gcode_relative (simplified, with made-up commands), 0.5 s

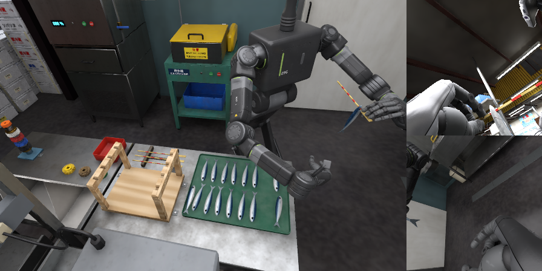R 442 -134 141, -81 55 -19, 56 65 -50, 17, tips 15 24 124, 15 69 126, 6 43 74, -10 40 65, -21 39 59. L 454 16 332, -38 -91 -18, 0 19 -98, 0, tips 17 -39 125, 27 -51 124, 4 -53 124, -12 -53 121, -27 -51 110. Base. Camera 834 -751 876, -69 26 -68, 41 91 -7

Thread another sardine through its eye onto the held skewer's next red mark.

T1 G91 G1 X32.8 Y-110.5 Z-48.5 A-8.7 B-29.4 C7.6 S16.8
T2 G91 G1 X0.0 Y-0.3 Z0.0
